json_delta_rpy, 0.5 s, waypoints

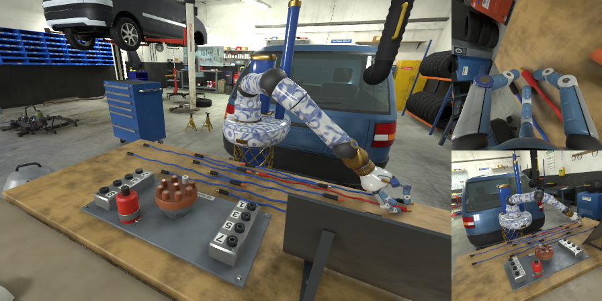R 353 638 25, -1 77 -64, -1 -64 -77, 28, tips 0 -22 146, 19 11 146, -19 11 147. Base. Camera 1089 337 432, -84 -37 -39, -42 91 3

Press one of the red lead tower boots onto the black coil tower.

{"arm": {"position": {"x": 1.2, "y": 0.5, "z": -4.6}, "rotation": {"roll": 0.0, "pitch": -0.1, "yaw": 0.0}, "thumb": {"thumb_x": 0.0, "thumb_y": 0.1, "thumb_z": 0.0}, "index": {"index_x": 0.7, "index_y": -0.6, "index_z": -0.1}, "middle": {"middle_x": -0.1, "middle_y": -0.4, "middle_z": -0.6}}, "base": {"forward": 0.2, "left": -0.2, "turn_left": 0.0}}
